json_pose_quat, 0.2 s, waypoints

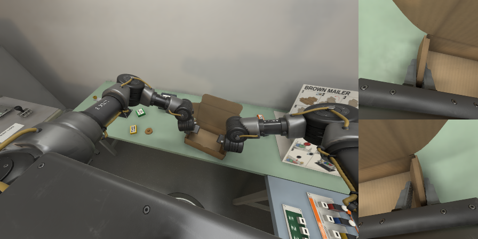R 527 -137 33, 54 -9 -84, -18 -98 -1, 25. L 563 77 27, 51 -8 -86, -18 -98 -1, 9. Base. Camera 119 25 663, 60 19 -78, 30 -95 0
{"right": {"position": [0.527, -0.137, 0.033], "rotation": [0.019, 0.954, -0.090, 0.285], "gripper": 0.025}, "left": {"position": [0.563, 0.077, 0.027], "rotation": [0.020, 0.959, -0.086, 0.268], "gripper": 0.009}, "base": [0.000, 0.000, 0.000]}

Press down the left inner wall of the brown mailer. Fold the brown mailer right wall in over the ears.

{"right": {"position": [0.532, -0.141, 0.028], "rotation": [0.022, 0.955, -0.090, 0.281], "gripper": 0.000}, "left": {"position": [0.564, 0.074, 0.016], "rotation": [0.025, 0.951, -0.096, 0.293], "gripper": 0.000}}
